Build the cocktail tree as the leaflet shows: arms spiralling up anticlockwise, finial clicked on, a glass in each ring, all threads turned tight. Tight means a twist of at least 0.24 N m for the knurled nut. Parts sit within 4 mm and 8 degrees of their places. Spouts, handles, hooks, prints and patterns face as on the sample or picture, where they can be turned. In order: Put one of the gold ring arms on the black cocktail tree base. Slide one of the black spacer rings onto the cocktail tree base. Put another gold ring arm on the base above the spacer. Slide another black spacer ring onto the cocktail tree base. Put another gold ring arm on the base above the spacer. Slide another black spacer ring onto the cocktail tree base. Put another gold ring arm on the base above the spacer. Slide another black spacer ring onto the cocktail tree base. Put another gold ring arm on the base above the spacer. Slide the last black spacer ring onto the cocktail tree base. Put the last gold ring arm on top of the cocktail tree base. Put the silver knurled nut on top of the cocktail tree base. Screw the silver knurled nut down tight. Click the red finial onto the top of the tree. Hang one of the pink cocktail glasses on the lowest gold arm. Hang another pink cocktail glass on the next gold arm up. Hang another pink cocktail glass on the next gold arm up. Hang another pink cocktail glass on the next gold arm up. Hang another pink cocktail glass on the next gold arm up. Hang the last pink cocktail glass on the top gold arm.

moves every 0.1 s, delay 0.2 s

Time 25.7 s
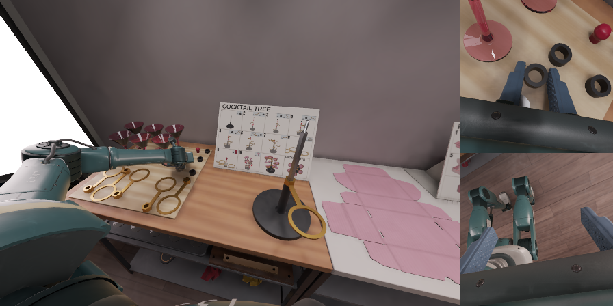C534 R576545246500600501591500457110e626515195 L439615408479567571596500529028e402548320 E525534

L500501500
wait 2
L500491500
L501481500500501500500e496491498
L506473497500505500500e492488495
L513469492500509500500e489489492
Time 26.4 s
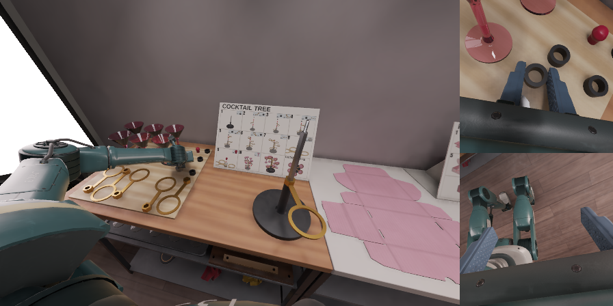C534 R576545246500600501591500457110e626515195 L439611408479567571596500528028e401547320 E525534

L523465486500513500500e487488490
L531462482500516500500
L534463479500517500500
L535463478500517500500
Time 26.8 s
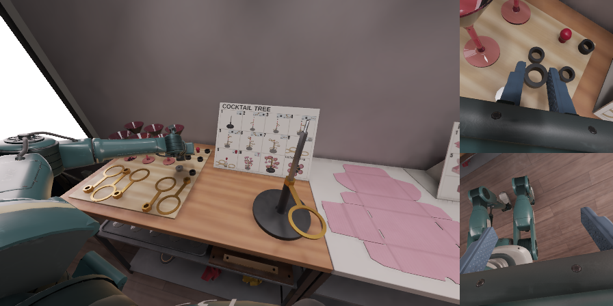C534 R576545246500600501591500457110e626515195 L449596402493567574600500509028e396541316 E525534

L536463478500516500500
L536465478500516500500
L536466477500517500500
L536465476500517500500
